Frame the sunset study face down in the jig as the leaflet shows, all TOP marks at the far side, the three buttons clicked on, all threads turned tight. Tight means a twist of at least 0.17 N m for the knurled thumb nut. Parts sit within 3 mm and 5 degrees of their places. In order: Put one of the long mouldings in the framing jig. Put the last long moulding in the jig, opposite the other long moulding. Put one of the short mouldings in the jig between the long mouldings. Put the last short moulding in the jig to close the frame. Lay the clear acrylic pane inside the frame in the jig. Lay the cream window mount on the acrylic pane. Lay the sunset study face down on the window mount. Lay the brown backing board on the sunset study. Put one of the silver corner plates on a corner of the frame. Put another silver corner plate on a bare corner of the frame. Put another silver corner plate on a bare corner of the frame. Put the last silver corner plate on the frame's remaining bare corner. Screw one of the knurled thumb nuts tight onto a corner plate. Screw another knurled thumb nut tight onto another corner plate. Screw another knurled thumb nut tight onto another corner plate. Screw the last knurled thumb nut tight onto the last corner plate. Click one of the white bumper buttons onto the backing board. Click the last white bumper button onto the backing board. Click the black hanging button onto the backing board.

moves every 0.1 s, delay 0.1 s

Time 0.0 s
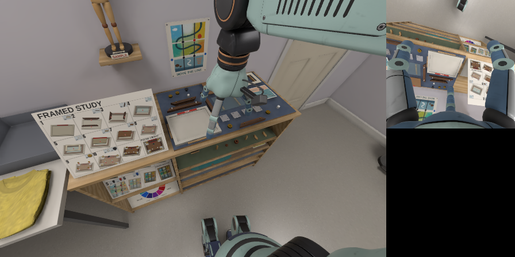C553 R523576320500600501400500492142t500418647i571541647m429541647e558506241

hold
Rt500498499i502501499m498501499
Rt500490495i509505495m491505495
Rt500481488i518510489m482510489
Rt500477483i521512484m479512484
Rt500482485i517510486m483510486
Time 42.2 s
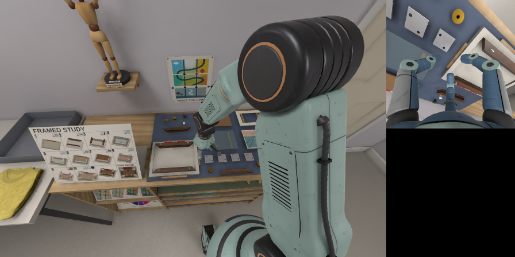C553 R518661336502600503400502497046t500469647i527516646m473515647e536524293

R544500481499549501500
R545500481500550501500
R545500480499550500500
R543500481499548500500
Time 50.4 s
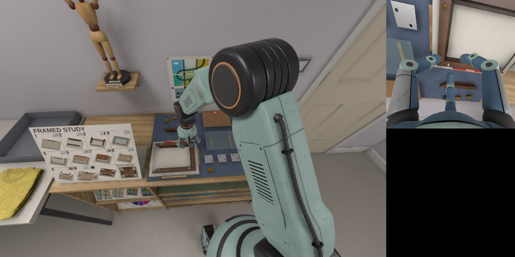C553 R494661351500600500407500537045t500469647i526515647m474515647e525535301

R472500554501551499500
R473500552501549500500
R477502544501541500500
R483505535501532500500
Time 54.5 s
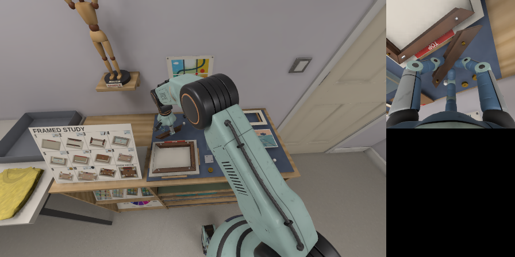C553 R467663367500600501439499579020t500478647i513510645m488510645e511553308

R473499451499458500500
R474499452499459500500
R476501455500461500500
R480507464500468500500
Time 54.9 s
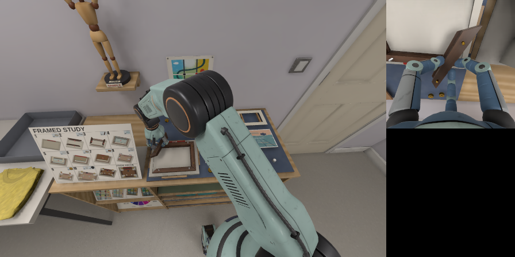C553 R455663343500600500402500521020t500478647i513510645m487510645e503545296

R485513473499477500500
R492517486499488500500
R498518496
R500512500
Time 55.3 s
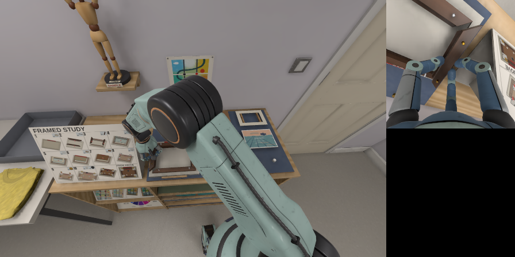C553 R449668333501600500400501492020t500478647i513510645m487510645e500547293

R500504500500500501500
hold
hold
R504500502
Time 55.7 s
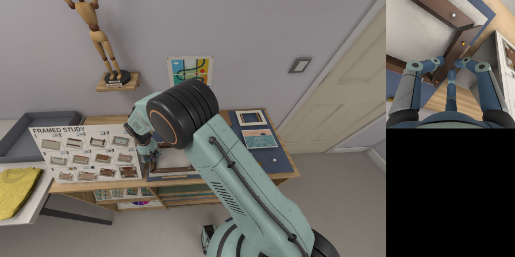C553 R449671333500600500400500491020t500478647i513510645m487510645e499548294

R508501503
R506501502500501500500
hold
hold
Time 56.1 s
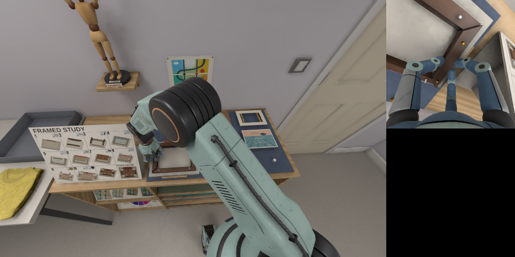C553 R451672334500600500400500492020t500478647i513510645m488510645e500548295

R499504500
R499507500t500504498i500498499m500498499
R499505500t500501500i500499500m500499500
Rt500499500i501501500m499501500
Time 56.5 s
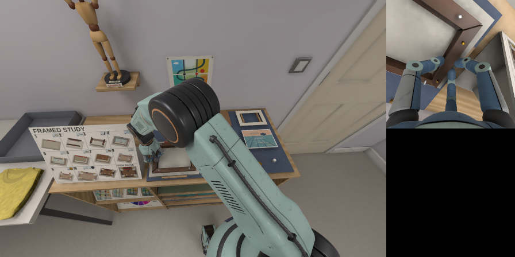C553 R451673334500600500400500492020t500478647i513510645m488510644e499549295

Rt500497500i503502500m497502500
Rt500495499i505502500m495503500
Rt500493499i510504501m490504501
Rt500496500i509503502m491503502
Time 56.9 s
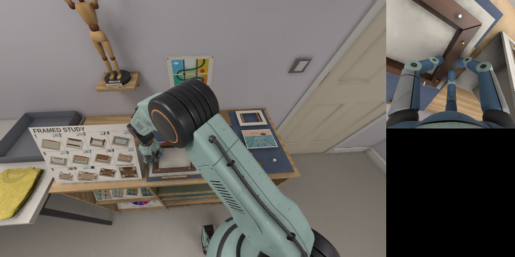C553 R451673334500600500400500492026t500474647i515511645m485512644e499549295

Rm493502502
Rt500501500i504501501
Rm498500500
hold
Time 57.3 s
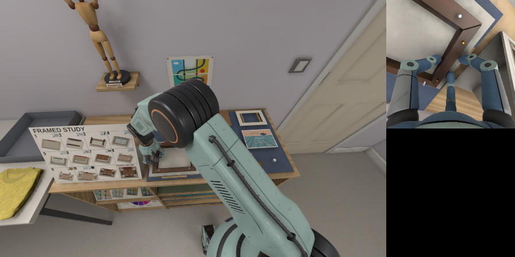C553 R451673334500600500400500492041t500471646i524514646m476515646e499549295

Rm499500500
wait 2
R500496500
R500491500
R501485500
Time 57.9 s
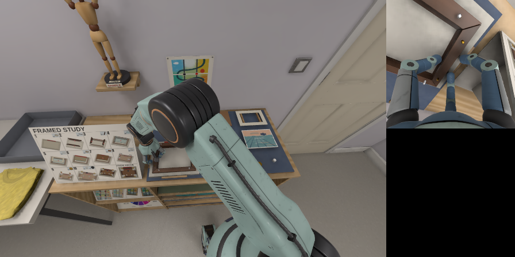C553 R451672334500600500400500492041t500471646i525515646m475515646e500548295

R503481500
R509479503
R517480505t500494500i506503500m494503500
R523487507t500482500i516509500m484509500
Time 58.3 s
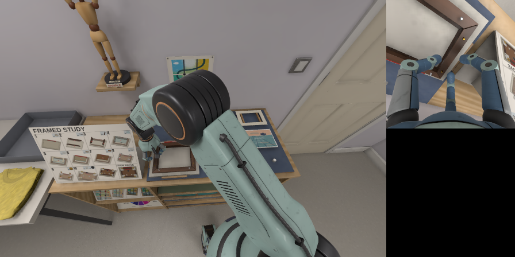C553 R454664335500600500400500492042t500471646i525515646m475515646e503544293

R528494509t500471500i526515500m474515500
R532498510t500464500i532518500m468518500
R536499512t500463500i532518500m468518500
R539500512t500470497i528516496m472516496
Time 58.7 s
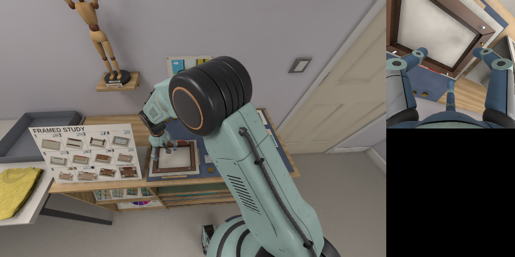C553 R467661339499600500400499492109t500437647i554531648m447531648e510538294

R540500512
R540500513t500492496
R540500513i503502498
R540500513t500498499
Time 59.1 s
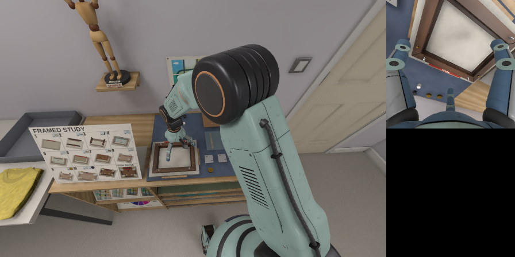C553 R484661345499600500400499492142t500413644i575543644m425543644e519535297

R540500512
R540500512
R539500512t500501500
R540500513
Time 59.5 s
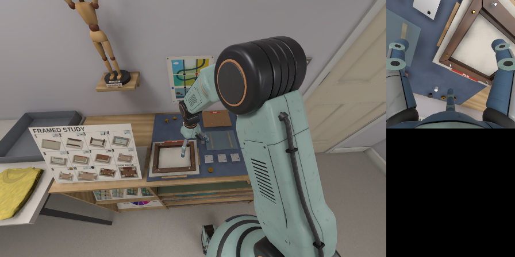C553 R502661350499600500400499492142t500411643i576544643m424544644e528533300

R540500513
R540500513
R540500513
R539500512
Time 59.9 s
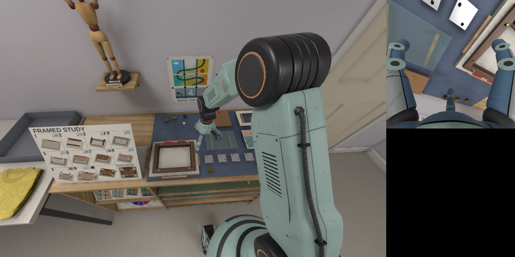C553 R520661356499600500400499492142t500412643i576544643m424544644e537532302

R539500512
R537500512
R534500511
R529501509
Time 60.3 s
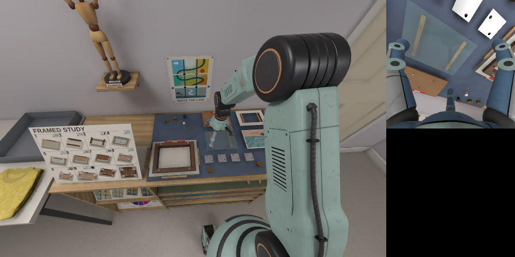C553 R537661361500600500400500492142t500412643i576544643m424544644e545533305

R524502508
R518507506500499500500
R512512504
R506512502
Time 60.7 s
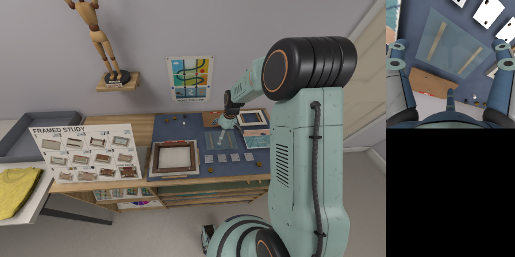C553 R547664365499600500400499491142t500412643i576544643m424544644e551536308

R502509501
R501505500
hold
hold
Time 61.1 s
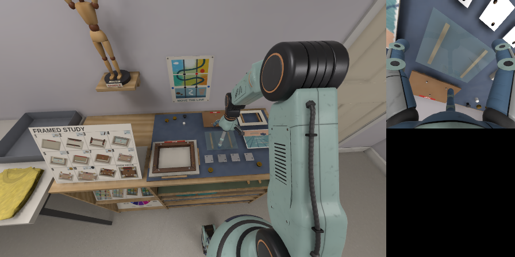C553 R547667365500600500400500491142t500412643i576544643m424544644e551537309

hold
R501505499
R502512499
R502518499
R502521498500501500500
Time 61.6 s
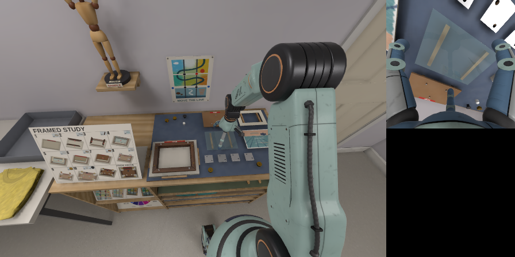C553 R548669365500600500400500491142t500412643i576544643m424544644e552538311

R502518499
R501512500
R500506500
hold
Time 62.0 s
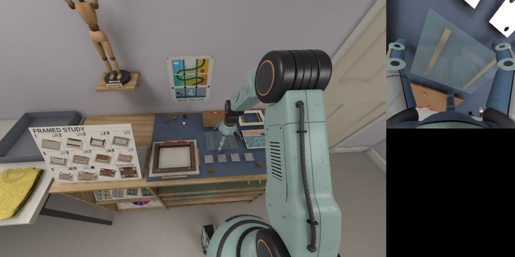C553 R548677364500600500400500492142t500412643i576544643m424544644e552543314

hold
Rt500506503i495497503m505497503
Ri499499501m502499501
Rt500504502i494497503m506496503
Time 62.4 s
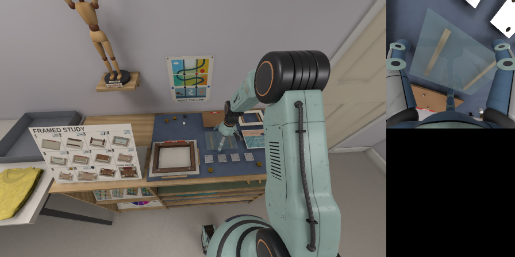C553 R548677364500600500400500492142t500415644i574543644m426543645e552543314

Rt500506502i497498502m504498502
Rt500506501
Rt500501501i498499501
Rt500502500i501501500m501500501
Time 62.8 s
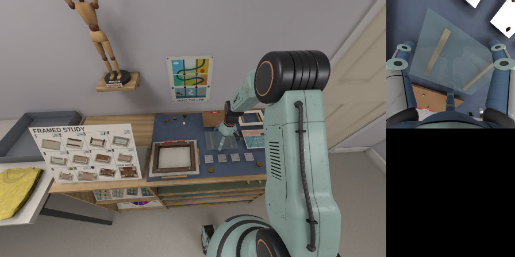C553 R548677364500600500400500492142t500422647i572542646m429541646e552543314

Rt500501501i497498502m505497502
Rt500506502i492495504m510494504
Rt500506502i490494504m511494504
hold
Ri491496503
Rt500504501i491497503m510496503
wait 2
R500492500
R499483499
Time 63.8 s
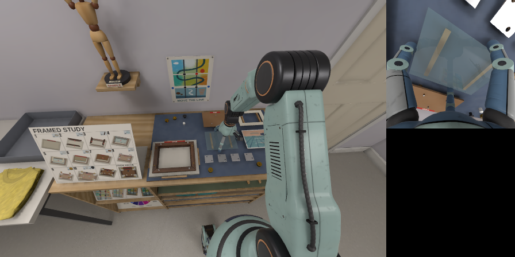C553 R548677364499600500400499492142t500424648i571540647m431539647e552543314

R494473497
R486468494
R474475489m510497503
R461488485i491498503
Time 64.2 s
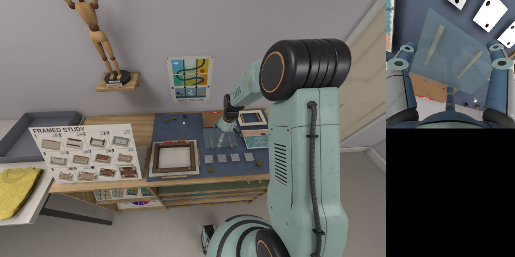C553 R544665362500600500400500492141t500425648i571540647m431539647e550536308

R451496481
R445499477
R441500475
R441500476500500500500
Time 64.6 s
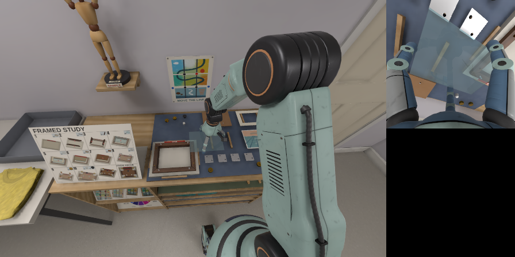C553 R519663352500600500400500492141t500425648i571540647m431539647e537532301

R441500476i490497503
R442500476
R447500478i490498503
R455501481m511497503
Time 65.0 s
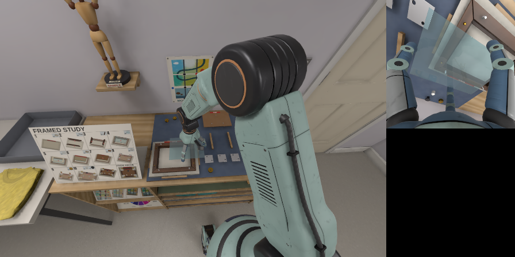C553 R496663342501600501400501492141t500425648i571540647m431539647e527532298

R466505486
R476510491
R488514495
R496515499
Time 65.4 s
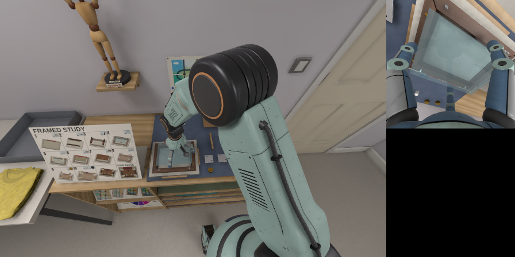C553 R483666337500600500400500492141t500425648i571540647m431539647e518534296

R500510500
hold
Rm511498503
hold
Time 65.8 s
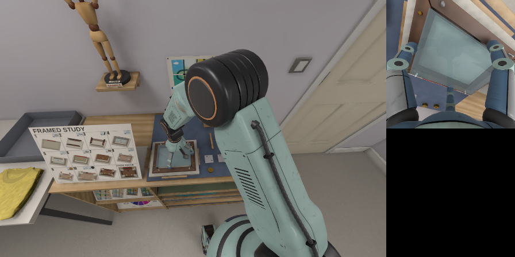C553 R483670337500600500400500492141t500425648i571540647m431539647e516537297

hold
R500500500500500498500
R500500500500500496500t500502501
R499500500500500495500
R499500500500500493500
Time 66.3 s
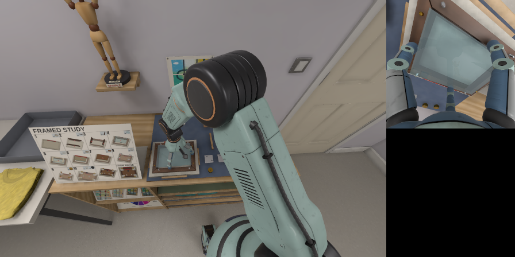C553 R483670337504600500400504492141t500425648i571540647m431539647e515538297

R499500500501500493500
R499499499501500494500
R499499499500500495500
R499500500500500496500t500502500i492498502m508498502
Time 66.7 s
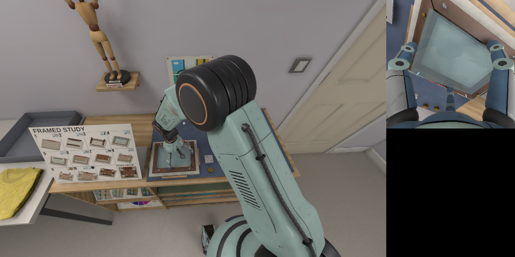C553 R483670336512599501401512492141t500425648i571540647m431539647e512539297

R499500500t500501500i497499501m503499501
Rt500499500i501501499m499500500
Rt500496500i503502498m497502499
Rt500494499i504503497m496503498
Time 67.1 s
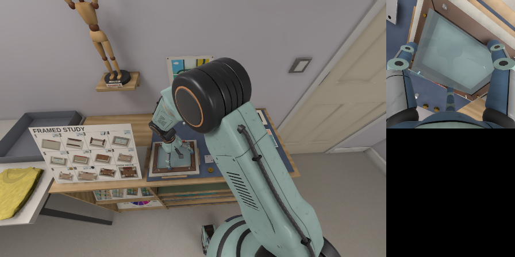C553 R482670336516599501402516492142t500424648i572540646m430540647e511540296

Rt500492497m496503497
Rt500494497i501501499m497502498
Rt500495497
hold
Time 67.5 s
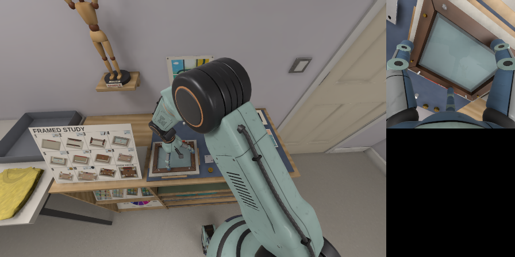C553 R482670336516599501402516492142t500416646i575543644m426542645e511540296

hold
R500492500
R502483501t500498499i501501500m498501499
R510481506
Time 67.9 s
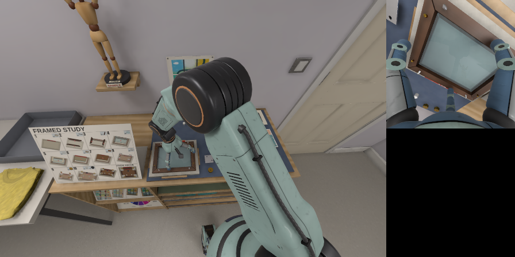C553 R482668336516599501402516492142t500414644i575543644m425543644e511539296

R520484512
R532490519500500501500
R542496525500500502500
R549500530500500502500
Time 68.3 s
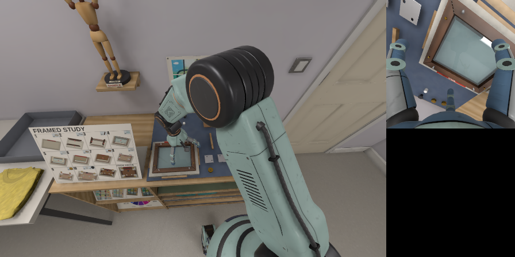C553 R491661342515599501401515492142t500412643i576544644m424544643e518534296

R553500533500500502500
R556500534500500502500
R556500534500500502500
R556500534
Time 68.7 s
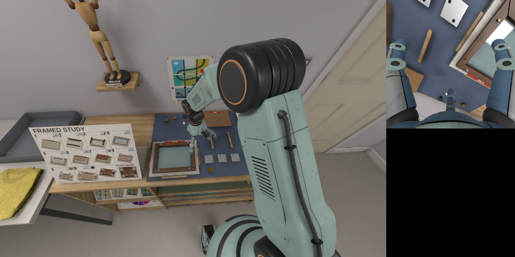C553 R514661356511599501401511492142t500412643i576544644m424544643e531534302

R556500534500500501500
R555500534500500502500
R555500534501500502500
R555500533501500501500
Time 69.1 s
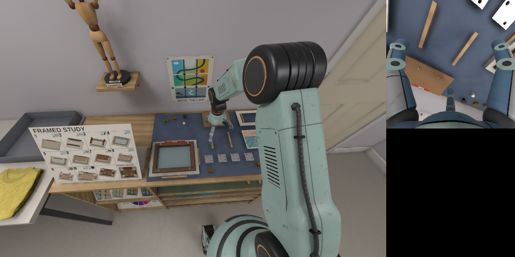C553 R538661371508600500401508492142t500412643i576544644m424544643e544538309

R556500534501500501500
R555500534500500502500
R556500534500500502500
R556501534501500502500
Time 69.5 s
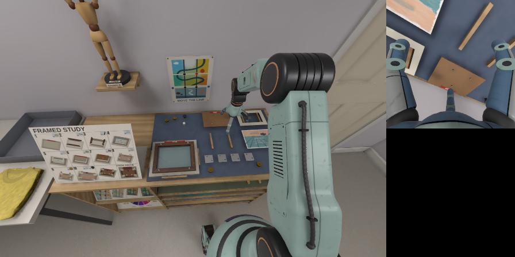C553 R563661386505600500400505492142t500412643i576544644m424544643e558546316

R555501534501500502500
R553500533
R550500531501500501500
R542504526501500501500
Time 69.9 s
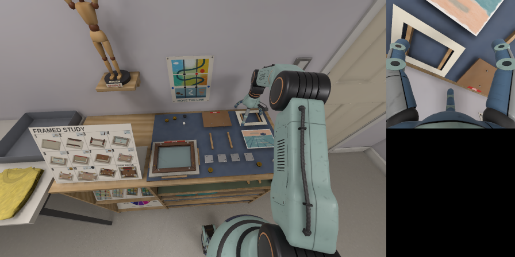C553 R589661402502600499400502492142t500412643i576544644m424544643e574567325

R532507520501500501500
R518512512
R508514506
R502510502
